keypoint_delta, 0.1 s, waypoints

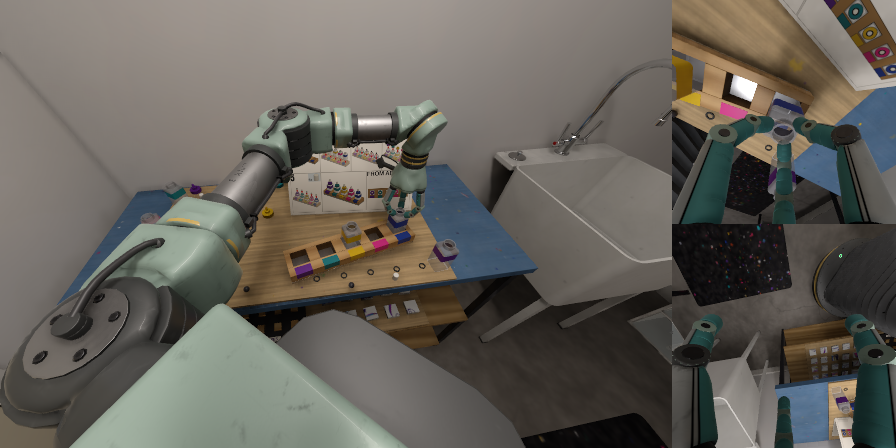R 519 280 -43, 0 100 0, -84 0 54, 142, tips 0 -82 147, 71 41 147, -71 41 147. L 183 440 462, 1 100 -2, 26 2 97, 25, tips 0 20 146, 19 -10 146, -17 -10 146. Base. Head 32 47. Camera 558, 0 73 68, 100 0 0

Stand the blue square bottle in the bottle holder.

R500499500 L500501499497499488504500516t500499499i498501499m501502499 B500500500 E498500
